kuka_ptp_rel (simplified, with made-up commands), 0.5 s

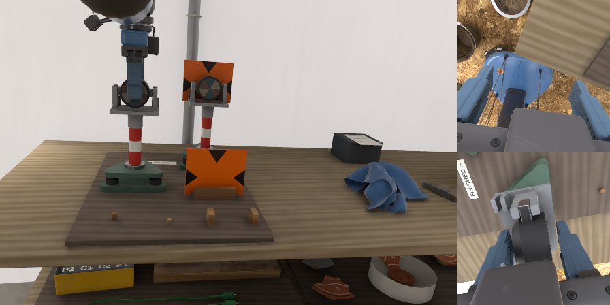R joints 13 45 59 0 -104 89, 662 -353 227, 0 0 -100, -98 21 0, 54. L joints -30 31 84 0 -115 30, 530 -45 226, 0 0 -100, 0 -100 0, 94. Torso joints 818. Base. Camera -124 -232 348, 87 -39 -30, -38 -92 8

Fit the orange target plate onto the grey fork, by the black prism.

R: PTP_REL {A1 5.94, A2 0.93, A3 1.69, A4 -0.07, A5 -2.59, A6 -5.95}
R: GRIP(19.9)
L: PTP_REL {A1 -0.03, A2 -0.03, A3 0.09, A4 -0.01, A5 -0.05, A6 0.02}
